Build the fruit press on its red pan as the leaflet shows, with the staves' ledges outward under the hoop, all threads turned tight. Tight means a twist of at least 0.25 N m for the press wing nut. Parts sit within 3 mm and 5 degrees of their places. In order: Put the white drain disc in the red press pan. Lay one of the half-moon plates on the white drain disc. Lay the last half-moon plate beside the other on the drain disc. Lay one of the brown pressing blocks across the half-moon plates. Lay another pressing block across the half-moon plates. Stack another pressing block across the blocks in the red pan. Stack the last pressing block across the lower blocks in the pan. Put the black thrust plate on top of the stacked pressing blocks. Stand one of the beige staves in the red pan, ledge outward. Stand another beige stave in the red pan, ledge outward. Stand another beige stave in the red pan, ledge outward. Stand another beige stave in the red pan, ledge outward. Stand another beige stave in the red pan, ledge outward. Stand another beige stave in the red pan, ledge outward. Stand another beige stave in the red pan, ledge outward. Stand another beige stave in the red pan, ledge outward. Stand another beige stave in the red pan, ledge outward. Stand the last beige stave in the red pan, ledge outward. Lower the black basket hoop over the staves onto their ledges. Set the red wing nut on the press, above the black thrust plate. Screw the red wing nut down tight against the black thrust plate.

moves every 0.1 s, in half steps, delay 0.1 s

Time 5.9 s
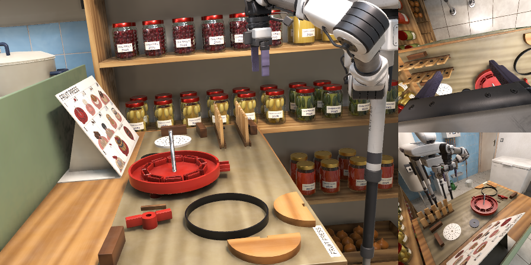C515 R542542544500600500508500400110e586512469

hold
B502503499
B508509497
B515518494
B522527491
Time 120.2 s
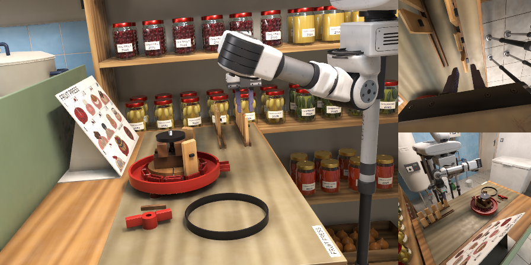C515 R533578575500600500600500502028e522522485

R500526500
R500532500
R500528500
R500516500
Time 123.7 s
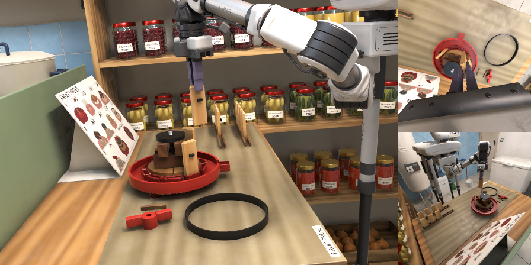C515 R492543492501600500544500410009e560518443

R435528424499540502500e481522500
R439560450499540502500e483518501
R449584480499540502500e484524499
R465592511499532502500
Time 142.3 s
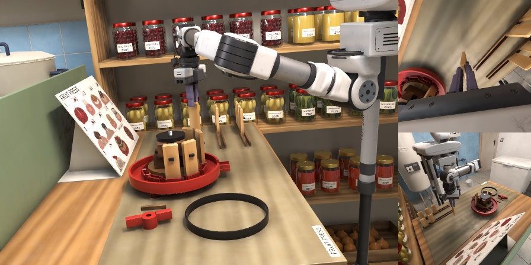C515 R487569571500600501551499586009e522521486

R445490423498422499500
R445490423500420500500
R446490421500420500500e514504466
R447488422499420502500e509514470
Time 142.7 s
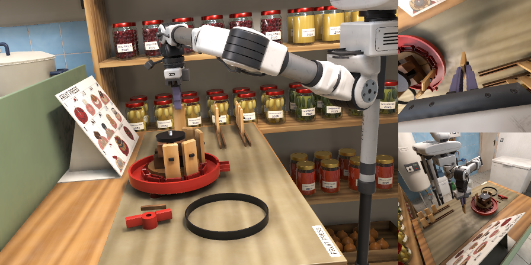C515 R476567554500600500495500600009e526519479

R447492422500420500500
R447492422500420500500
R448492420498422499500
R450494419497422501500
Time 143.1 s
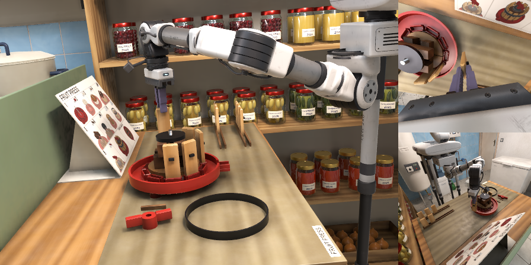C515 R464565538500600501441500581009e529519474

R450496419499420502500
R451496417500420500500
R454496415500420500500
R458500417499422502500
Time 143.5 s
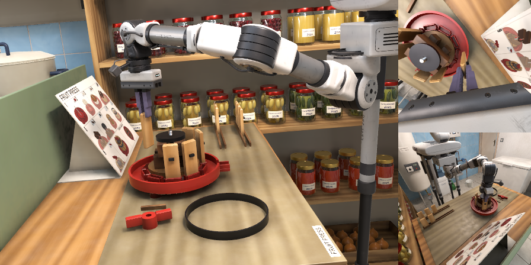C515 R454564520501600500406500535009e530518472

R463504416499422502500
R474508417500426500500
R501516427500440500500
R525524445498458499500
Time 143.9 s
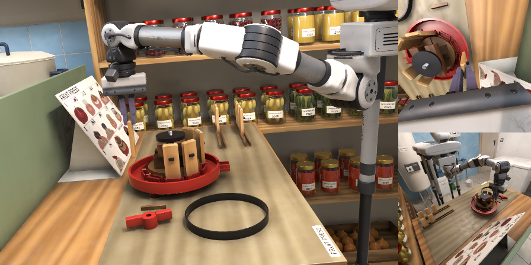C515 R448565503500600500402500480009e533518469

R541526472498478499500e531512451
R543522496500492500500e523522456
R527512505e513516472
hold
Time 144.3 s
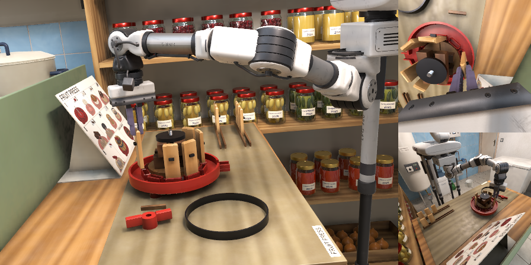C515 R455570498500600500406500466009e538521460

hold
R500502500
hold
hold
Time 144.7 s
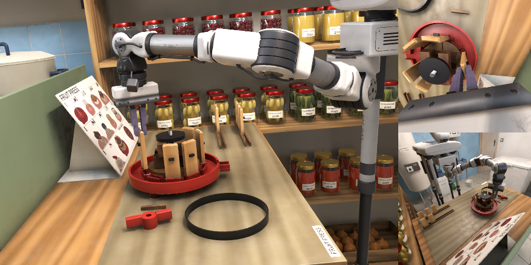C515 R456570498500600500406500466009e538521460

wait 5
R500508500
R501518498498500499500
R501524498
R500522500
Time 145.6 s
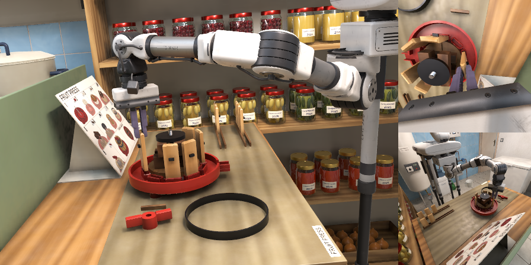C515 R456573498500600499406500466009e538522460

R500522500
R500520500
R500512500
R500504500
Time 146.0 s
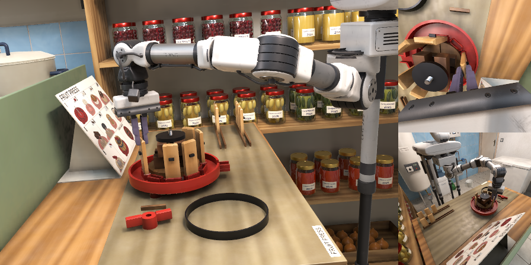C515 R456577498500600499406500466009e537523459

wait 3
R500502500500500500510
R500502500500500500505
hold
hold
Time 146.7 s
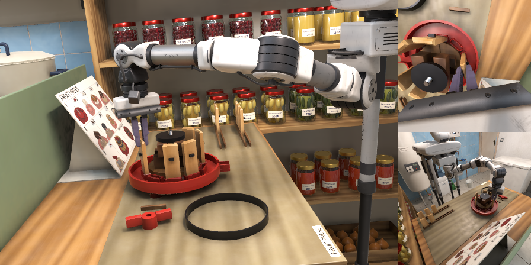C515 R456577498500600499406500466019e537524459

hold
hold
hold
hold
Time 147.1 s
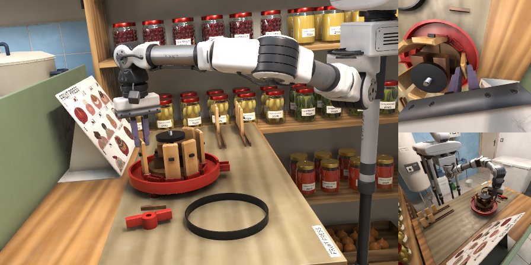C515 R456577498500600499406500466014e537524459

hold
hold
R501472503
R503444507500504500514
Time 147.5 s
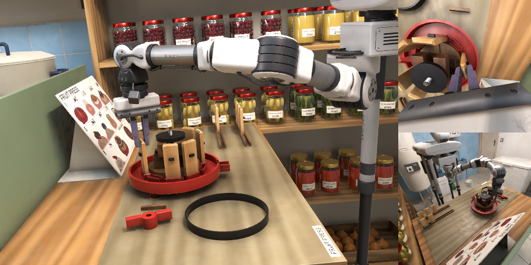C515 R456576498500600499406500466014e537523459

R514432527499516502500
R525440551500532500500
R532456570500552500500
R537472580500568500500
